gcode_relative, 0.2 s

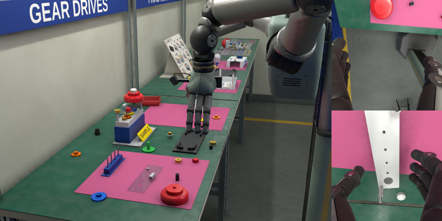R 482 -440 74, 1 0 -100, 98 20 1, 79, tips 0 -49 145, 23 48 147, 0 48 147, -23 48 147. L 301 432 262, 0 0 -100, 0 -100 0, 126, tips 0 76 145, 23 -74 147, 0 -74 147, -23 -74 147. Base. Camera 115 1469 642, 26 -91 -32, -96 -27 -1

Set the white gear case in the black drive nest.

T1 G91 G1 X0.6 Y-0.5 Z-18.0 A-0.2 B-0.1 C0.0 S80.1
